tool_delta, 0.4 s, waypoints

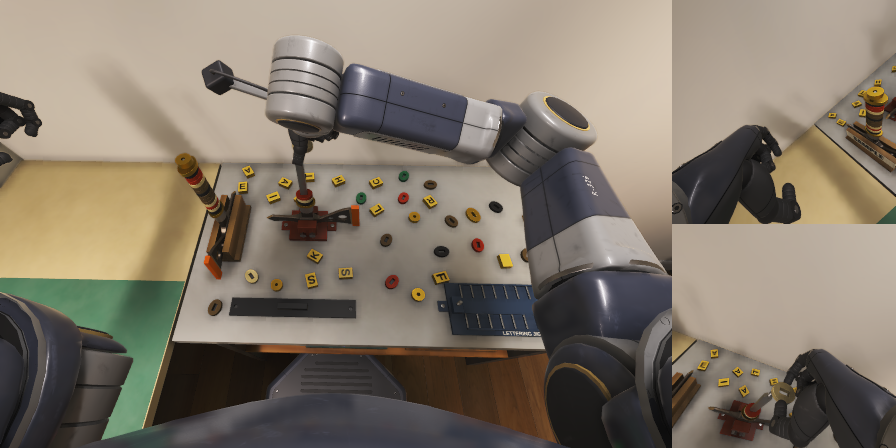R -56 372 365, -17 99 3, 20 0 98, 12, tips 18 27 107, 18 65 108, 6 45 63, -10 42 56, -22 42 51. L -491 335 327, 9 100 -1, -19 0 -98, 26, tips 16 -19 107, 16 -75 108, 6 -44 74, -10 -40 66, -21 -39 59. Base. Head 1 60. Camera 1413, 0 87 50, 100 0 0

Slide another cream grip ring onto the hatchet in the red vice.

R510502510502500493488t499503498i501493497m500499501r500500500l501499501 L500500500500500500499t500500501i500500500m500500500r500500500l500500500 B500500500
